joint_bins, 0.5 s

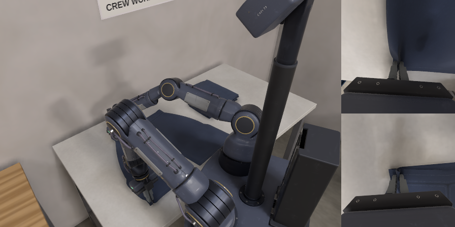R joints -1 81 6 43 -45 47 46, 720 -150 18, 30 -10 -95, -32 -95 0, 8. L joints -19 61 -7 107 -23 36 20, 361 94 16, -25 8 -97, -32 -95 0, 5. Torso joints 583. Base. Camera -58 594 983, 39 -68 -62, -88 -47 -5

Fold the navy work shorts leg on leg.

127 118 128 138 129 129 129 16 120 109 131 133 133 144 130 10 128 128 128 128
